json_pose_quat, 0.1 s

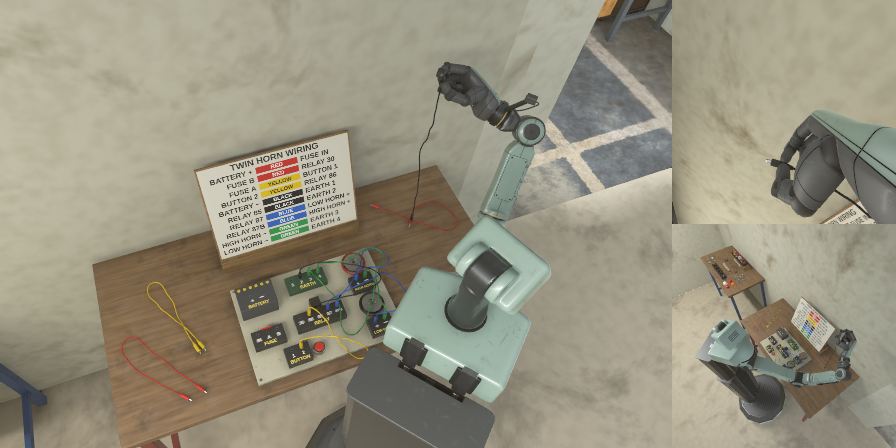R 602 292 680, -68 68 26, 72 68 10, 0, tips 23 42 129, 25 66 131, 8 54 76, -13 51 67. Base. Camera -411 11 1574, 49 26 -83, 51 -86 3
{"arm": {"position": [0.602, 0.292, 0.680], "rotation": [0.718, -0.204, -0.571, -0.342], "gripper": 0.000, "thumb": [0.023, 0.042, 0.129], "index": [0.025, 0.066, 0.131], "middle": [0.008, 0.054, 0.076], "ring": [-0.013, 0.051, 0.067]}, "base": [0.000, 0.000, 0.000]}

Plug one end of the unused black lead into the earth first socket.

{"arm": {"thumb": [0.023, 0.047, 0.127], "index": [0.026, 0.061, 0.129]}}
